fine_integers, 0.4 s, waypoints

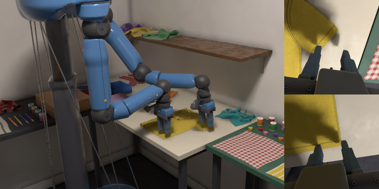R 352 -73 43, 0 0 -100, 53 -85 0, 40. L 572 -45 51, 13 5 -99, 51 -86 3, 42. Base. Camera 185 -1521 766, 4 94 -34, 100 -6 -5
35229,-7315,4315,-30191,-8635,-75,3957,57237,-4478,5097,-30123,-8310,-2196,4226,0,0,0

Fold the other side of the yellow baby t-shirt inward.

36997,-8216,1912,-30150,-8753,-24,3957,59528,-2110,1770,-30185,-8693,-40,4226,-9,7,0
